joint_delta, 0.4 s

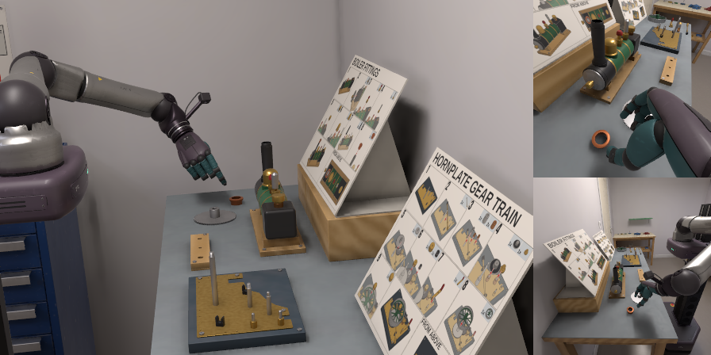R joints -97 86 -64 68 25 70 146, 422 429 75, 51 6 -86, 12 -99 1, 31, tips 15 16 124, 15 79 125, 6 44 74, -10 40 66, -21 40 60. Torso joints 814. Base. Camera 416 -1392 584, 6 96 -27, 99 -8 -6

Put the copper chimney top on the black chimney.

R522522509470505495508499t500500500i499500500m500500500r500500500l500500500 B500500500
